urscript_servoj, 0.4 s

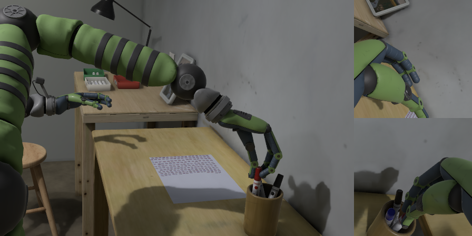R joints -53 74 -104 119 52 22 14, 551 -494 149, 9 -27 -96, 25 -93 28, 7, tips 15 29 147, 24 49 143, 7 53 144. L joints 58 90 83 107 43 -11 -58, 724 78 152, 18 -98 0, -98 -18 2, 49, tips 14 -9 146, 23 -73 144, 6 -73 144. Torso joints 329. Camera -287 -732 528, 84 45 -30, 49 -87 7
servoj([-0.9186, 1.2972, -1.8065, 2.0844, 0.8995, 0.3836, 0.2518]) # right
rq_move(240) # right
set_thumb([0.015, 0.029, 0.147]) # right
set_index([0.024, 0.049, 0.143]) # right
set_middle([0.007, 0.053, 0.144]) # right
servoj([1.0134, 1.5759, 1.4518, 1.8631, 0.7506, -0.1924, -1.0130]) # left
rq_move(148) # left
set_thumb([0.014, -0.009, 0.146]) # left
set_index([0.023, -0.073, 0.144]) # left
set_middle([0.006, -0.073, 0.144]) # left
set_torso([0.329])

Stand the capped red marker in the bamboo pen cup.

servoj([-0.9108, 1.2957, -1.7779, 2.0943, 0.9139, 0.3547, 0.2508]) # right
rq_move(255) # right
set_thumb([0.018, 0.050, 0.145]) # right
set_index([0.020, 0.036, 0.137]) # right
set_middle([0.006, 0.045, 0.140]) # right
servoj([1.0136, 1.5763, 1.4514, 1.8628, 0.7504, -0.1916, -1.0133]) # left
